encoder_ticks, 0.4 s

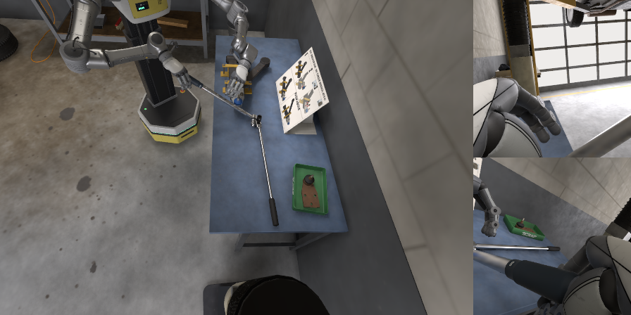R joints 58 53 -75 125 9 -76 96, 646 -114 209, 34 11 -93, 94 0 35, 0, tips 18 48 131, 24 56 135, 5 47 131, -11 47 129. L joints 52 39 -47 82 96 -33 -1, 764 53 174, -3 -65 -76, -79 48 -38, 43, tips 14 -21 134, 25 -80 136, 6 -81 135, -11 -81 131. Torso joints 786. Base. Camera 1444 -520 1025, -35 36 -87, 63 77 7
2703,2649,1189,3469,2148,1183,3143,0,18,48,131,24,56,135,5,47,131,-11,47,129,2643,2492,1514,2978,3136,1676,2039,43,14,-21,134,25,-80,136,6,-81,135,-11,-81,131,786,0,0,2048

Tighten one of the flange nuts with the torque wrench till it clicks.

2708,2650,1190,3471,2160,1184,3139,0,21,67,123,19,30,121,6,46,130,-11,48,129,2638,2436,1490,2930,3135,1708,2005,43,14,-21,134,25,-80,136,6,-81,135,-11,-80,132,785,0,0,2048
